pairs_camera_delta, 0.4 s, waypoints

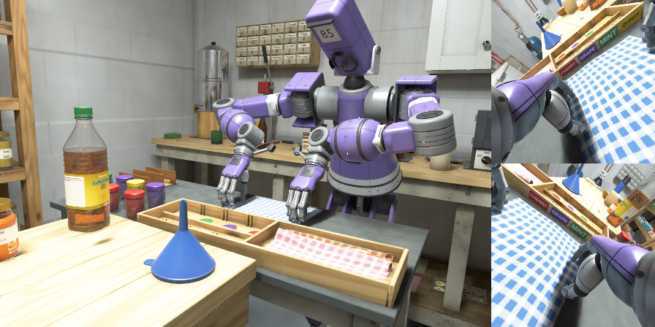R -29 113 1101, -3 98 19, -52 15 -84, 58, tips 15 10 124, 21 83 125, 4 83 125, -12 83 122. L 150 140 982, -3 98 19, 57 -14 81, 57, tips 15 -11 124, 21 -83 125, 4 -83 125, -13 -84 122. Base. Camera 333, 3 -98 -18

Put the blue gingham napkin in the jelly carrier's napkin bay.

R: position x=+0 y=+7 z=+1 rotation rx=-0.3 ry=+0.0 rz=-0.1 thumb thumb_x=+0 thumb_y=+0 thumb_z=+0 index index_x=+0 index_y=+0 index_z=+0 middle middle_x=+0 middle_y=+0 middle_z=+0 ring ring_x=+0 ring_y=+0 ring_z=+0 | L: position x=+0 y=+7 z=+1 rotation rx=-0.2 ry=+0.1 rz=+0.0 grip=+1 thumb thumb_x=+0 thumb_y=+0 thumb_z=+0 index index_x=+0 index_y=+0 index_z=+0 middle middle_x=+0 middle_y=+0 middle_z=+0 ring ring_x=+0 ring_y=+0 ring_z=+0 | base forward=+0 left=+0 turn_left=+0.0
